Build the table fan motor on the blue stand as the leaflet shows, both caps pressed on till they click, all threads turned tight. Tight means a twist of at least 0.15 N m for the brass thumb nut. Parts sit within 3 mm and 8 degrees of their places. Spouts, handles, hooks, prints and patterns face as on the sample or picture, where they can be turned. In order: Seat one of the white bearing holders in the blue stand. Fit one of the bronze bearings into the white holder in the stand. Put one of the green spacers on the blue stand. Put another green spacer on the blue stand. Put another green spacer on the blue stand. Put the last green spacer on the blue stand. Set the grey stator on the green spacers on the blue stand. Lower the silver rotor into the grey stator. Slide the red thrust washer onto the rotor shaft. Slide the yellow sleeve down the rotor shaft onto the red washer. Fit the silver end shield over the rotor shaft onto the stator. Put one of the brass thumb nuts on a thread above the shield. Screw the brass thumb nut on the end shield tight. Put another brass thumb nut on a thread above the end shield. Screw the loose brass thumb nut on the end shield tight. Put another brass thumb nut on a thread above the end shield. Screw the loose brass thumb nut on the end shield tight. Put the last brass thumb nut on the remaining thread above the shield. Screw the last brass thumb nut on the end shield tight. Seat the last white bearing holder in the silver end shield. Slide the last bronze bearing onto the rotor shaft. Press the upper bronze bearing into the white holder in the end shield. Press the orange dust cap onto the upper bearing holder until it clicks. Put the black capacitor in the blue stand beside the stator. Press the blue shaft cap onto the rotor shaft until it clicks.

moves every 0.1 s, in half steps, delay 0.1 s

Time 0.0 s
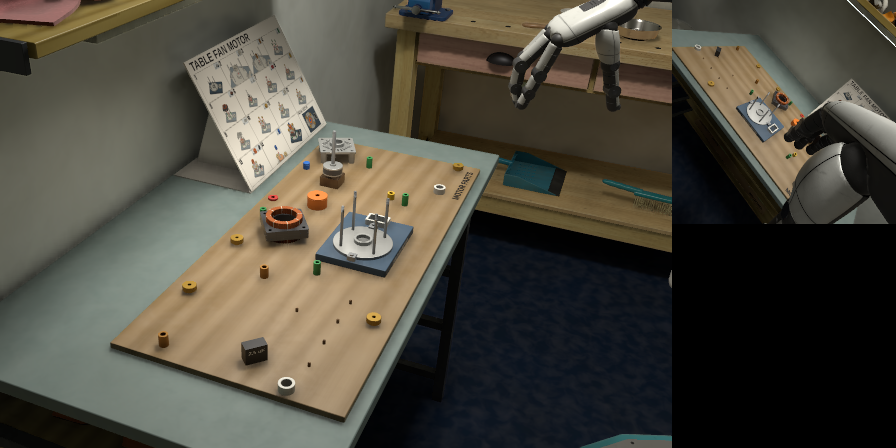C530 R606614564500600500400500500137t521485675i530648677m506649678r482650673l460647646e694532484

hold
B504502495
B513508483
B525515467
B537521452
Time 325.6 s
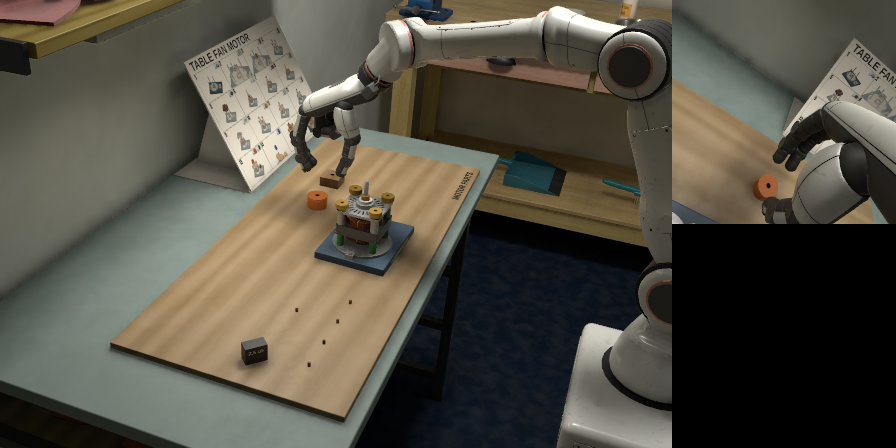C530 R500661586499600500409499542047t521532677i534600678m509601678r486557594l470555584e611579512

R495510513
R499502503
hold
hold
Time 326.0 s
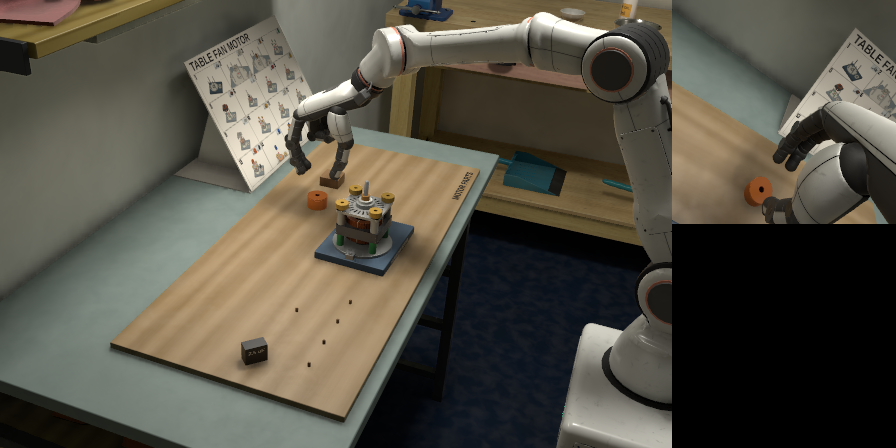C530 R497664590498600500410499543047t521532677i534600678m509601678r486557594l470555584e609581515

R502514499
R502532499
R502550499
R500556500t500504500i500496500m500497500
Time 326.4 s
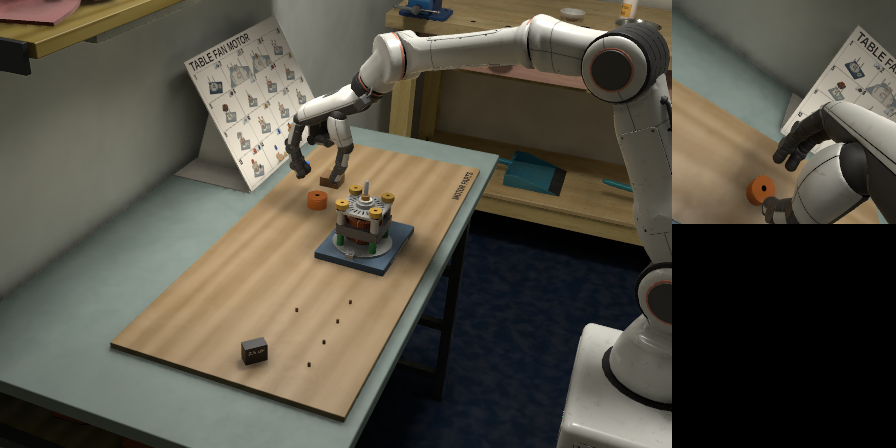C530 R497668590498600500410498543047t521532677i534600678m509601678r486557594l470555584e608581515

R502550499t500506500i500493500m500495500
R502532499m500495500
R502514499t500505500i500493500m500495500
Rt500499500i500498500m500495500
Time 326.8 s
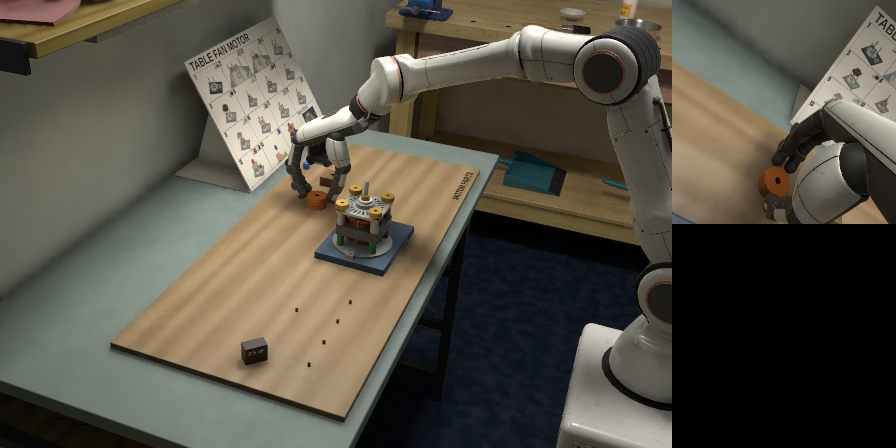C530 R497678590498600500410498543037t521537677i534595678m509597678r486557594l470555584e606583517

Rm500495500
Rt500501499i499497499m500499499
Rt501510499i499494499m499498499r500500499l500500499
Rt502517497i499492498m499496498r500500496l501500496
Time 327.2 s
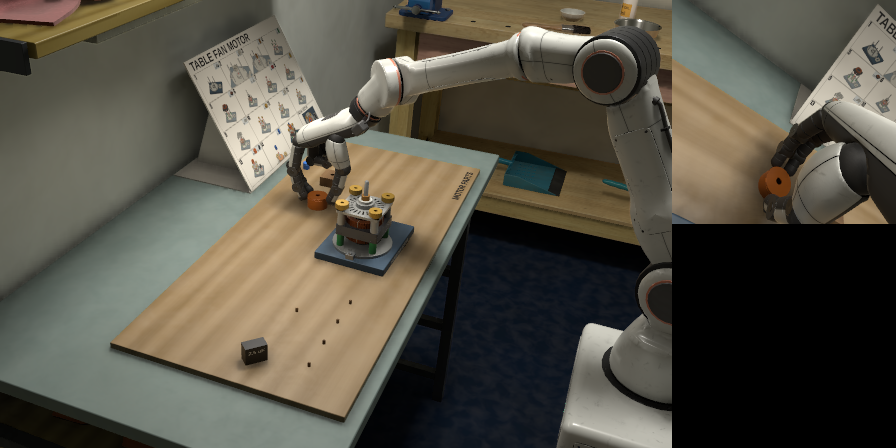C530 R497678590498600501410498543036t521535677i534593678m509592678r486557594l470555584e606583517

Rt502520495i499490497m499493497
Rr500500496l501501496
Ri498489497m500492497r500500496l501501496
Rt502518496r500500496
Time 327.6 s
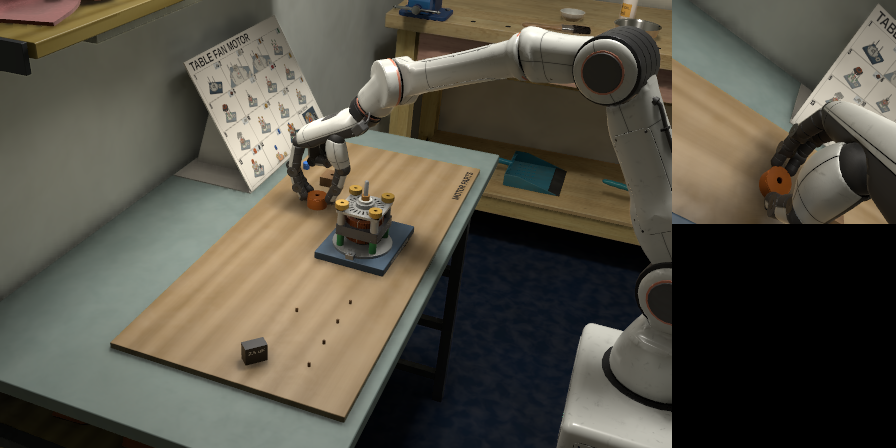C530 R497678590498600501410498543033t521539676i534592678m508592677r486557590l470556581e606583517

Rr500501496l500501497
Rm500493498r500501496l500501497
R503498498
R503486498r499501496l500501497
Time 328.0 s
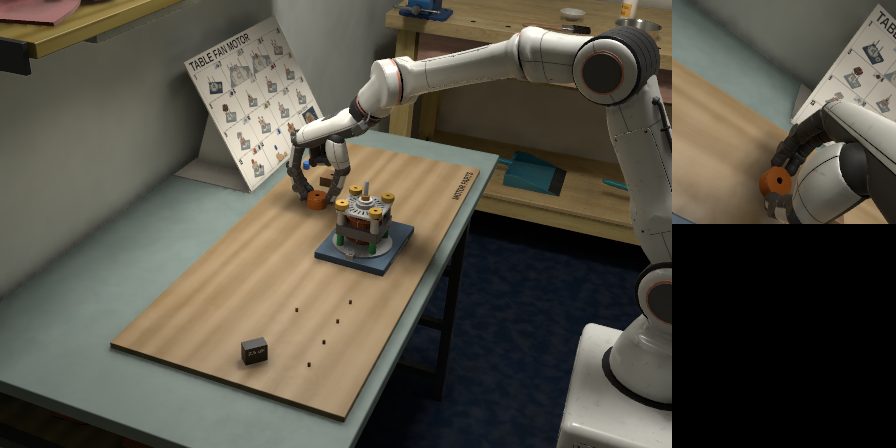C530 R497678590498600501410498543033t521538676i534592678m509592677r486558585l470557576e606583517

R502472496t502515496i499490498m500494498
R504466492r499501497l500501498
R508466487r500502498l500501498
R515458475l500501499
